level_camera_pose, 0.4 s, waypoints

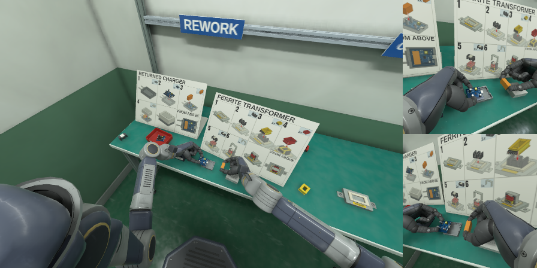R 101 587 333, -68 64 34, 45 0 90, 14, tips 14 27 124, 16 67 125, 7 45 63, -10 43 56, -22 42 51. L -8 602 383, 68 70 -22, -39 9 -92, 11, tips 14 -28 124, 15 -64 125, 7 -44 68, -10 -41 60, -22 -40 55. Base. Head 14 48. Camera 642, 0 75 67, 100 0 0
R525647333432564534545500590014t500500500i500500500m500500500r500500500l500500500 L498650346568570478461509408011t500500500i500500500m500500500r500500500l500500500 B500500500 E500500

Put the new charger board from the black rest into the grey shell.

R525647333432564534545500590000t502510498i501490498 L505651344572566477459513410000t500496499i500505499r500500499l501501499 E499500
